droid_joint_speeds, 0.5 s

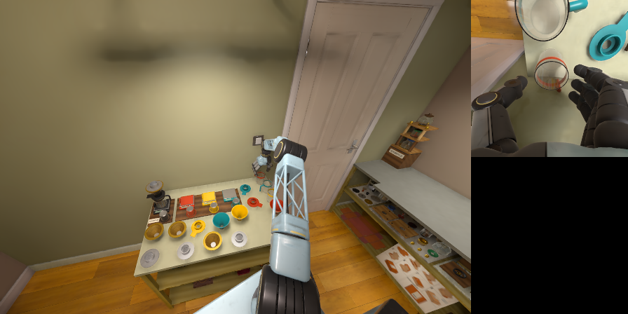R joints 43 70 20 54 -20 53 -101, 828 -511 131, 11 -2 -99, 26 97 1, 86, tips 0 -56 176, 30 54 178, 0 54 178, -30 54 178. Torso joints 632. Base. Camera 19 162 1000, 73 -38 -58, -46 -89 0

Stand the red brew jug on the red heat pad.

[-0.01, 0.07, -0.01, -0.03, -0.01, -0.04, 0.00, 0.43, 0.000, 0.000, 0.000, 0.000, 0.000, 0.000, 0.000, 0.000, 0.000, 0.000, 0.000, 0.000, 0.000, 0.000, 0.000, 0.000]
